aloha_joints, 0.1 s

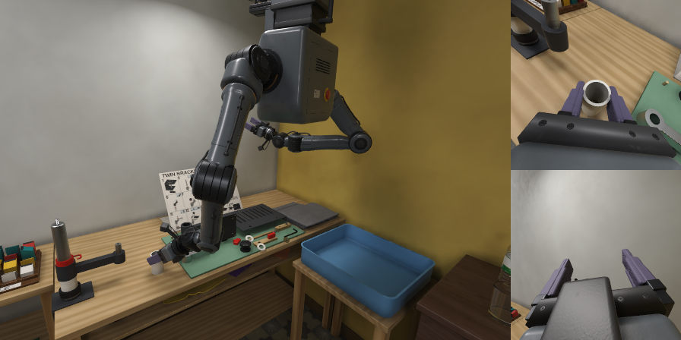R joints -44 20 -10 138 19 20 3, 376 -237 1286, 92 8 39, 6 -100 6, 94. L joints -13 38 -51 77 43 -14 -126, 357 370 821, 82 18 -54, 22 -98 1, 43. Torso joints 717. Base. Camera -407 881 1394, 53 -81 -26, -83 -55 2
[-0.229, 0.671, -0.886, 1.352, 0.758, -0.237, -2.200, 0.45, -0.760, 0.343, -0.175, 2.406, 0.324, 0.342, 0.051, 1.00, 0.717, 0.000, 0.000, 0.000]

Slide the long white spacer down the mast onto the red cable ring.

[-0.254, 0.750, -0.870, 1.503, 0.761, -0.318, -2.227, 0.39, -0.760, 0.342, -0.175, 2.406, 0.324, 0.342, 0.051, 1.00, 0.717, 0.000, 0.000, 0.000]
